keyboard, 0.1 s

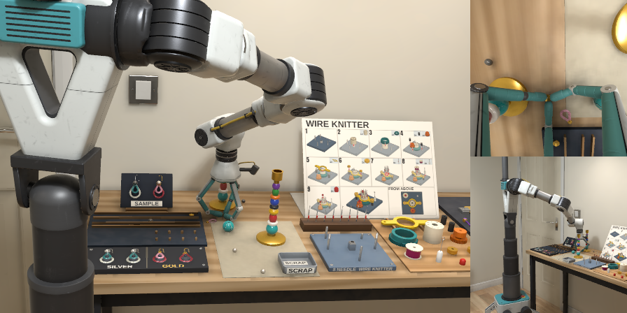R 17 739 1512, 2 100 5, -43 6 -90, 7, tips 0 -11 167, 8 5 166, -9 5 166. Base. Camera 720, 2 33 94, 100 -7 0

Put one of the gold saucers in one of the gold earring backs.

> a1 r7 s1 x2
